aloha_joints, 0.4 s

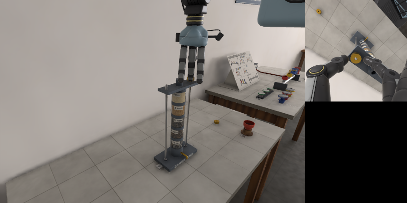R joints -22 54 -43 118 -113 -37 -25, 605 -125 381, 0 0 -100, -72 69 0, 38, tips 0 -32 176, 30 124 157, 0 29 178, -30 125 157. Torso joints 889. Base. Camera 107 344 568, 79 -46 -42, -51 -86 -2
[-0.382, 0.941, -0.748, 2.067, -1.977, -0.641, -0.434, 0.25, 0.000, -0.032, 0.176, 0.030, 0.124, 0.157, 0.000, 0.029, 0.178, -0.030, 0.125, 0.157, 0.889, 0.000, 0.000, 0.000]

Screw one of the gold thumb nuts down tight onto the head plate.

[-0.283, 0.879, -0.619, 2.067, -2.104, -0.544, -1.095, 0.25, 0.000, -0.032, 0.176, 0.030, 0.125, 0.158, 0.000, 0.029, 0.178, -0.030, 0.125, 0.156, 0.889, 0.000, 0.000, 0.000]
